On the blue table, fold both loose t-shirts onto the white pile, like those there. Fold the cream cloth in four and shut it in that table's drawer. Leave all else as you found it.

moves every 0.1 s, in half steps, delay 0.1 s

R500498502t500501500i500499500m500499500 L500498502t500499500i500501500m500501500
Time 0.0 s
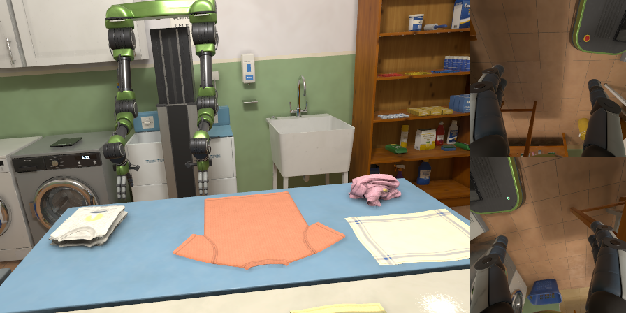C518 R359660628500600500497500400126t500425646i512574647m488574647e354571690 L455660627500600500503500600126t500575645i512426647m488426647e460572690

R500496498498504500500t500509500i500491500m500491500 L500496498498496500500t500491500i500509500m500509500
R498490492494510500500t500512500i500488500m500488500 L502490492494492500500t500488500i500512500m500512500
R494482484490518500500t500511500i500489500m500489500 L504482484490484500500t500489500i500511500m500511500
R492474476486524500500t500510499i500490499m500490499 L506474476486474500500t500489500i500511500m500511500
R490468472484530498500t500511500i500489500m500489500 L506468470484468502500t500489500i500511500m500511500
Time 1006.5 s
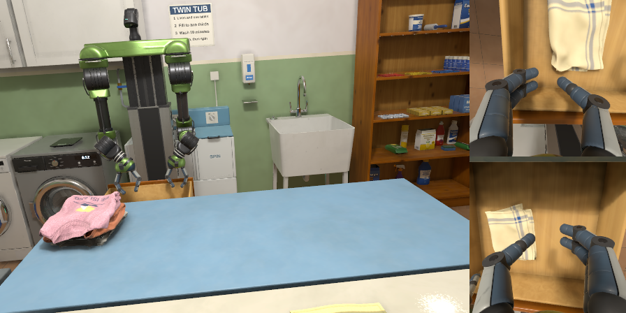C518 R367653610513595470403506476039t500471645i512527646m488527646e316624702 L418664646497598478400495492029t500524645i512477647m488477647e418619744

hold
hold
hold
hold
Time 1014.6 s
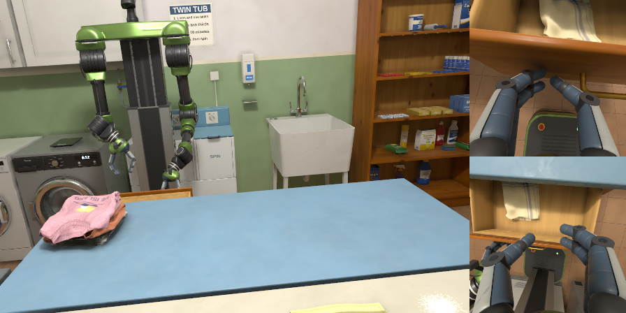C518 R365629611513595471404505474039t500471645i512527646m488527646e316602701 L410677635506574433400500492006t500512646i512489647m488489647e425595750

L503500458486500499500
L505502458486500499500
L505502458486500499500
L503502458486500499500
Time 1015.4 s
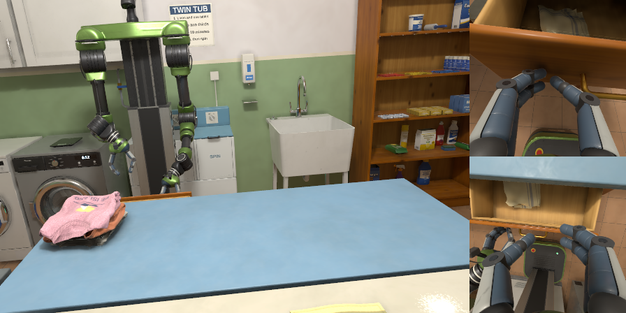C518 R365629611513595471404505474039t500471645i512527646m488527646e316602701 L412677621506563422400500491006t500512646i512489647m488489647e424598740

L503500458490500499500
L503500458490500497500
L503500458490500497500
L503500458490500499500
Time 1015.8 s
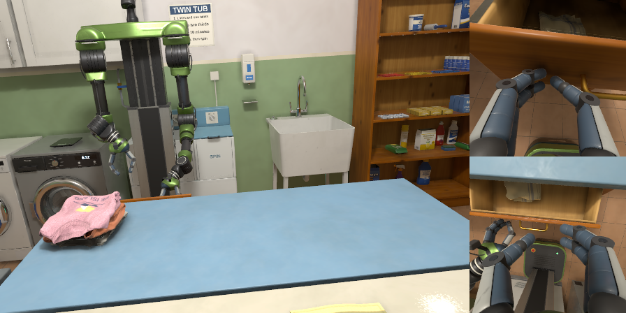C518 R365629611513595471404505474039t500471645i512527646m488527646e316602701 L412677614507558419400500491006t500512646i512489647m488489647e425600734

L503500458490500499500
L503500460490500499500
L503500458490500499500i500498501
L503500458490502499500
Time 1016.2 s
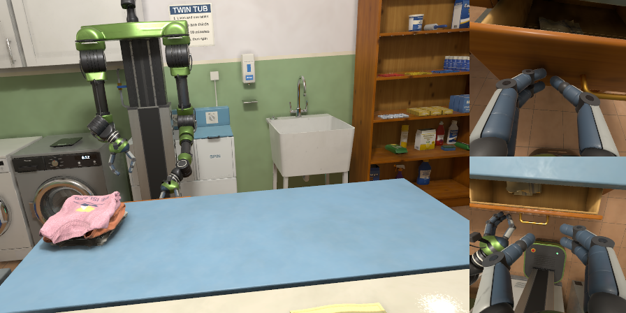C518 R365629611513595471404505474039t500471645i512527646m488527646e316602701 L413678608507554416400500491006t500512646i512489647m488489647e425601729

L503500458490502499500
L503500458490500499500i500497500
L503500460490500499500
L503500464490500499500
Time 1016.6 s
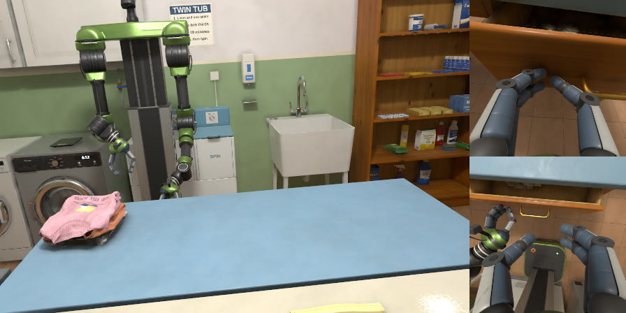C518 R365630611513595471404505474039t500471645i512527646m488527646e316602701 L413678601507549413400500492006t500512646i512489646m488489647e425601722

L502500470492500499500i500498501
L502500476494500500500
L501500482496500500500
hold
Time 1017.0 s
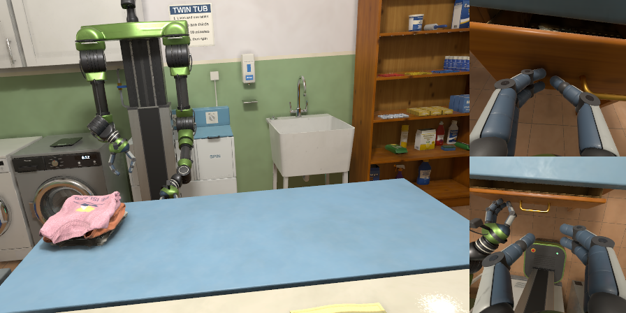C518 R365629611513595471404505474039t500471645i512527646m488527646e316602701 L414678597507545411400500492006t500512646i512489646m488489647e425602717

hold
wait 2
L500498500i500498502
L500498498
L500498494
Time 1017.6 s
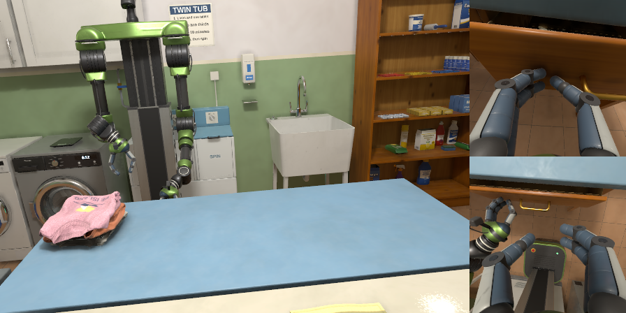C518 R365629611513595471404505474039t500471645i512527646m488527646e316602701 L414678596507545411400500492006t500512646i512489647m488489647e425602717

L501500492
L501500490i500498501
L501500490
L501500490
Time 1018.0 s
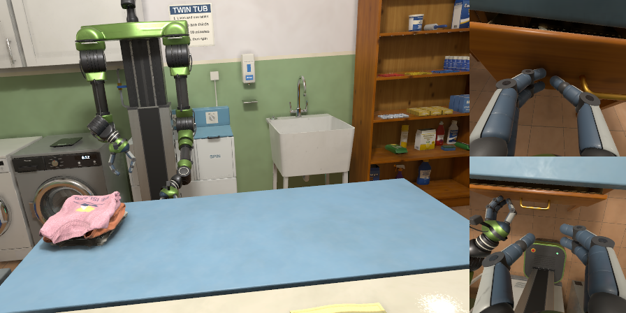C518 R365629611513595471404505474039t500471645i512527646m488527646e316602701 L414678595507545411400500492006t500512646i512489647m488489647e425602715

L501500490
L501500490500500500500
L501500490i500499500
L501500490
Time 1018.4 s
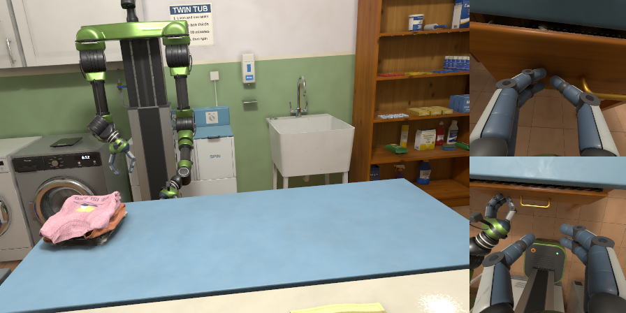C518 R365629611513595471404505474039t500471645i512527646m488527646e316602701 L414678593507545411400500492006t500512646i512489647m488489647e425602713

L501500490
L501500490
L501500490
L501500490498500500500
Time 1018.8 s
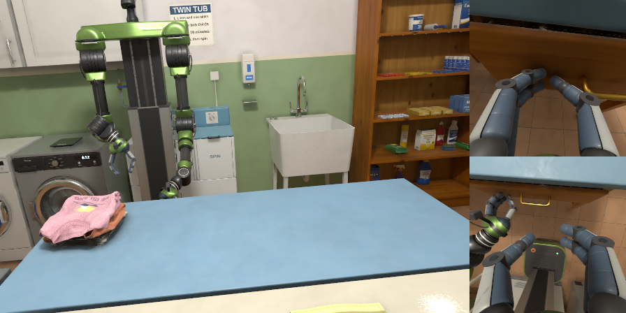C518 R365629611513595471404505474039t500471645i512527646m488527646e316602701 L414678591507545411400500492006t500512646i512489646m488489647e425602712

L501500490
L501498490
L501498490
L501498490
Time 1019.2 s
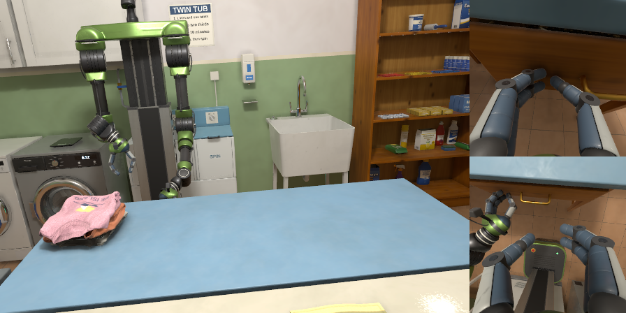C518 R365630611513595471404505474039t500471645i512527646m488527646e316602701 L414678589508544410400500492006t500512646i512489646m488489647e425602710

L501500490i500498501
L501500490
L501500490
L501500490
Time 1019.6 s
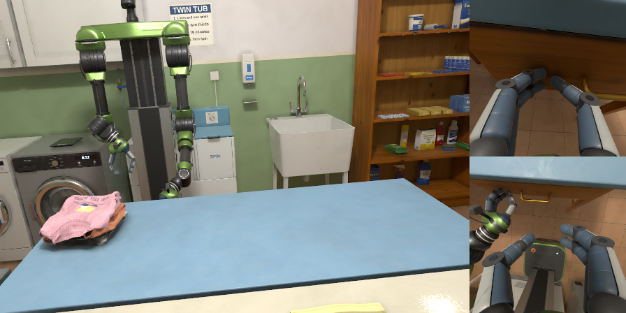C518 R365629611513595471404505474039t500471645i512527646m488527646e316602701 L414678588508544410400500492006t500512646i512489646m488489647e425601708

L501500490
L501500490
L501500490
L501500490
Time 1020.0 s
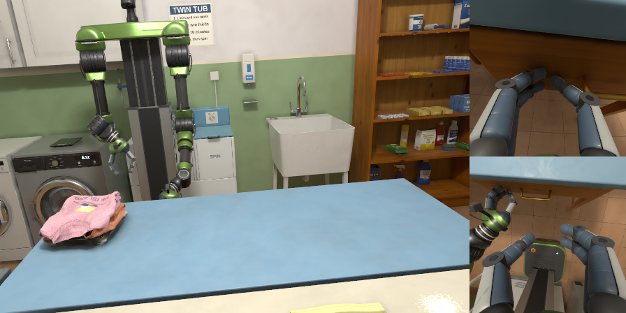C518 R365629611513595471404505474039t500471645i512527646m488527646e316602701 L415678586508544410400500492006t500512646i512489646m488489647e425601706

L501500490
L501500490
L501500490
L501500490
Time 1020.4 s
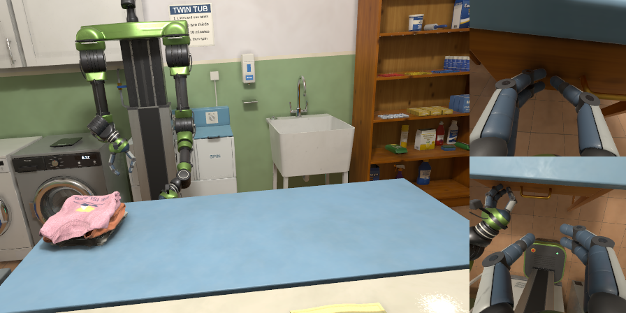C518 R365630611513595471404505474039t500471645i512527646m488527646e316602701 L415678584508544410400500492006t500512646i512489646m488489647e425601704

L501500490
L501500490
L501500490
L501500490
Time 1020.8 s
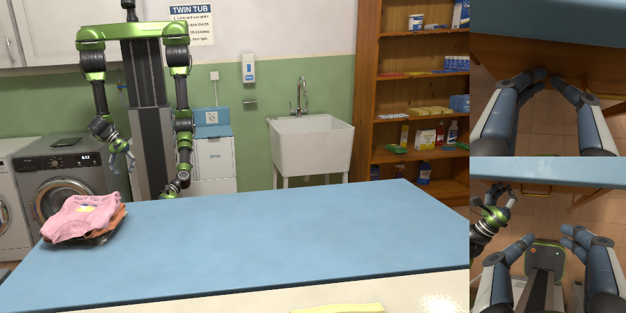C518 R365629611513595471404505474039t500471645i512527646m488527646e316602701 L415678583508544410400500492006t500512646i512489646m488489647e425601703

L501500490
L501500490
Li500497502
L499498490
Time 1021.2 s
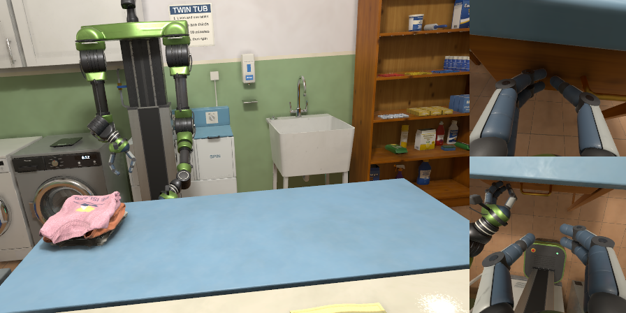C518 R365629611513595471404505474039t500471645i512527646m488527646e316602701 L415678582508544410400500491005t500512646i512490646m488489647e425601702

L500500500i500496503
L498500500
Li500495503
hold
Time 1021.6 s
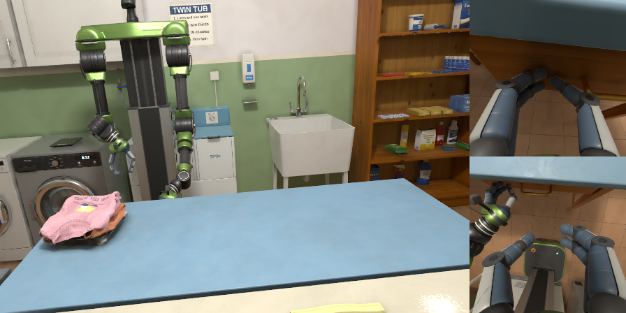C518 R365629611513595471404505474039t500471645i512527646m488527646e316602701 L415678582508544410400500491005t500512646i512490646m488489647e425601702

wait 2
R496500506t500496500i500505500m500505500 L499498510500502500500t500504500i500491503m500496500
R493500510t500487500i500513500m500513500 L500498524t500512500i500481502m500488500
R487500515t500479500i500521500m500521500 L505496544t500520500i500474501m500480500
R480502521t500474500i500526500m500526500 L505494563t500525500i500471498m500475500
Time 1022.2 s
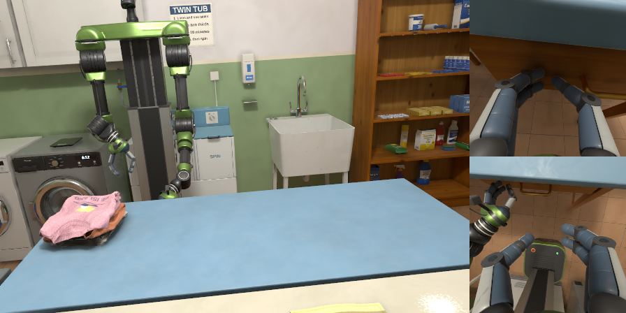C518 R365630611513595471404505474052t500464645i512534647m488534647e316602703 L415678584507544410400500492020t500519646i512479649m488483647e425601705

R474504524t500473500i500526500m500526500 L507490575t500527500i500475498m500472500
R470508526t500473500i500528500m500529500 L508488577t500528499i500476498m500471499
R468510524496502500500t500483500 L510486577506500500500t500528499i500476499m500472499
R464514525492506501500t500490499 L511484575512500501500t500528499i500474499m500471499
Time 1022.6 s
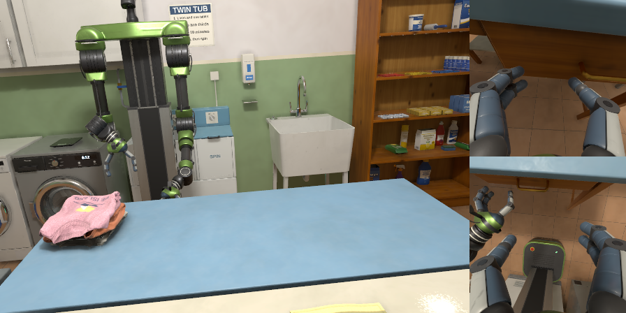C518 R361630615513595471404505474119t500431646i512567647m488568647e314602707 L416676595507544410400500492083t500551646i512449647m488451647e425602718

R462520525488508501500t500496499 L511482573518500501500t500519500i500482500m500480500
R458524527486508501500t500498500i500501500 L513478573520500501500t500511500i500490500m500488500
R456530527486510501500 L513476573520500501500t500504500i500497500
R454532525486510501500 L513474571520500501500i500499500
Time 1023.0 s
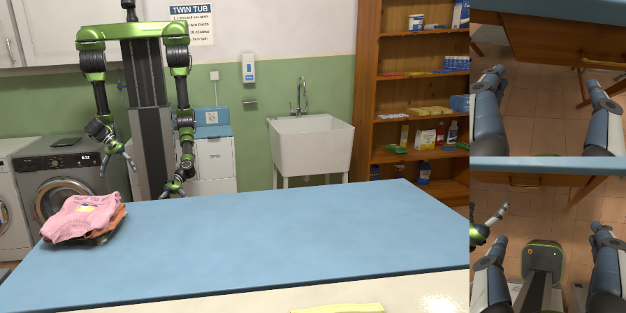C518 R354634619511593464403503478126t500425645i512574647m488575647e312601718 L418673608506553416400500493126t500575646i512427647m488426647e423600730

R454534525488510501500 L513472569522500502500
R454534525488510501500 L511470565524500502500
R456536525490508501500 L511468563528500502500
R458534523492508501500 L512466559532500500500
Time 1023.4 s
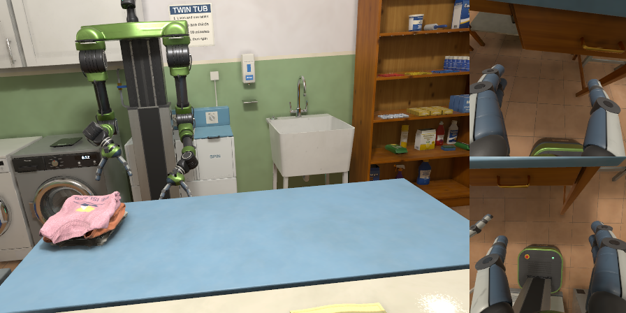C518 R347639622509590458402502482126t500425646i512574647m488574647e312599728 L420670618505562422400500493126t500575646i512426647m488426647e420598740

R460536521494508502500 L512464557534500501500
R460536521496508502500 L512462553534498503500
R462536521496508502500 L512462551534498503500
R462536521496508502500 L513460547532498502500
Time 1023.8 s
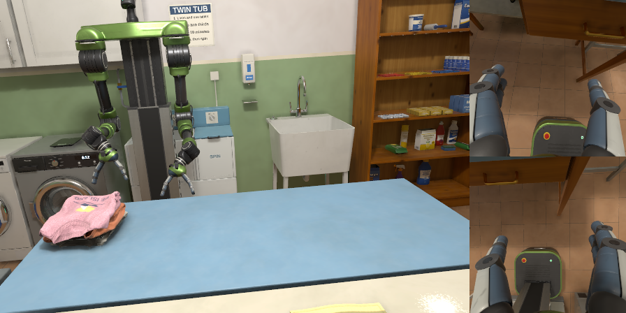C518 R341645625507589455401501486126t500425646i512574647m488574647e313597735 L422664627505576435400500493126t500575646i512426647m488426647e417596745

R469532518496508500500 L509464543530500502500
R473528516 L507468535526500502500
R479522510498504500500 L506476525520500501500
R485516509 L505482518514500499500
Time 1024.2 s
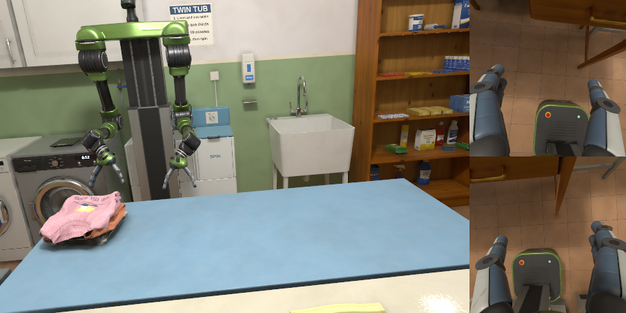C518 R335650628505588453400501490126t500425646i512574647m488574647e315596739 L423659634504585447400500492126t500575646i512426647m488426647e416596746

R492510505500502502500 L503488510
L502494506506500500500
L502496502502500500500
hold
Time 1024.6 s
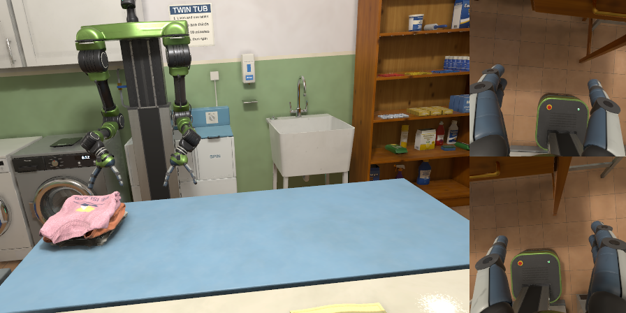C518 R334652628504588452400500491126t500425646i512574647m488574647e315596739 L424657635504588452400500492126t500575646i512426647m488426647e416596746

hold
hold
hold
hold
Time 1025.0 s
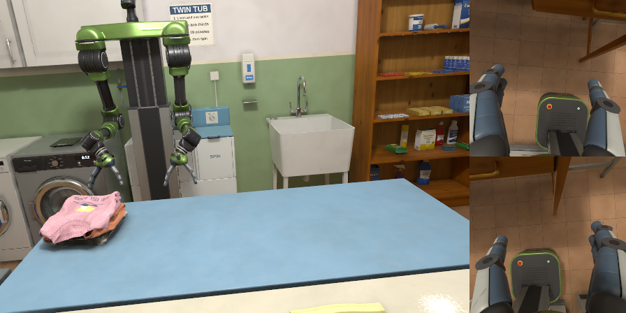C518 R334652629504588453400500491126t500425646i512574647m488574647e315596739 L424657635504588452400500492126t500575646i512426647m488426647e416596746

hold
hold
hold
hold
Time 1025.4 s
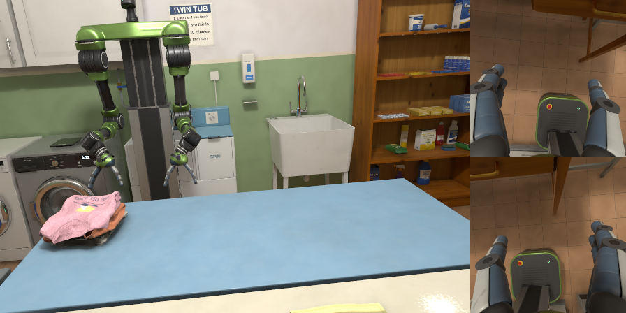C518 R334652629504588453400500491126t500425646i512574647m488574647e315596739 L424657635504588452400500492126t500575646i512426647m488426647e416596746

done
